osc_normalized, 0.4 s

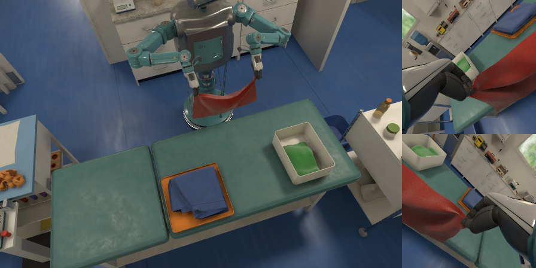R 476 -183 1027, 0 0 -100, 100 1 0, 0, tips 21 45 121, 16 59 125, 4 54 124. L 475 193 1030, 0 0 -100, -100 0 0, 0, tips 10 -42 122, 17 -57 125, 4 -57 125. Base. Camera 1550 -379 2253, -54 10 -84, 28 96 -7

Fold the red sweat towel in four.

[-0.026, -0.051, -0.215, 0.001, -0.001, -0.014, 1.00, 0.000, 0.000, 0.000, 0.000, 0.000, 0.000, 0.000, 0.000, 0.000, -0.024, 0.053, -0.189, 0.000, 0.000, 0.000, 1.00, 0.000, 0.000, 0.000, 0.000, 0.000, 0.000, 0.000, 0.000, 0.000, 0.000, 0.000, 0.000]
